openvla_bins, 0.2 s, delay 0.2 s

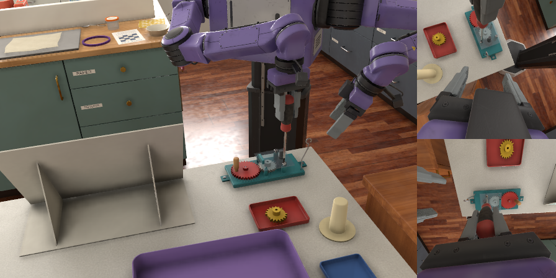R 203 -67 1096, 5 86 51, -94 22 -27, 30. L 330 -39 1100, -41 68 60, 31 -52 80, 80. Base. Camera 730, -6 -85 -52

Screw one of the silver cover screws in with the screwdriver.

128 128 128 127 127 127 55 128 128 128 128 128 128 216 128 128 128
